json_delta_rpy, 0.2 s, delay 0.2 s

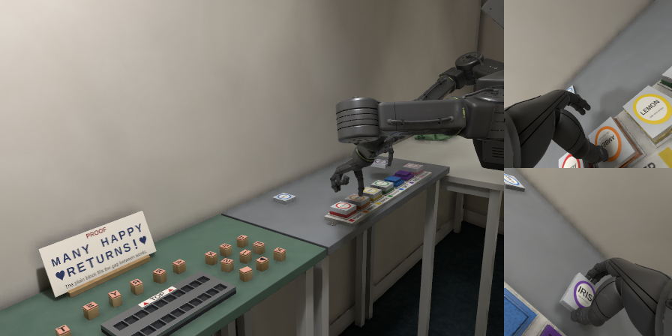R 512 -151 65, 1 0 -100, 100 4 1, 48, tips 12 8 104, 20 69 105, 5 69 105, -9 34 48, -18 34 44. L 462 160 58, -1 0 -100, -100 0 1, 65, tips 12 0 104, 20 -78 105, 5 -78 105, -8 -33 54, -18 -34 47. Base. Camera -230 1364 555, 64 -71 -29, -75 -66 -5

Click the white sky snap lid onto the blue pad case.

{"right": {"position": {"x": -16.9, "y": -3.4, "z": -5.7}, "rotation": {"roll": -0.3, "pitch": 0.2, "yaw": -0.9}, "grip": 0.42}, "left": {"position": {"x": 39.2, "y": 11.2, "z": 0.4}, "rotation": {"roll": 0.0, "pitch": 0.0, "yaw": -0.6}}}
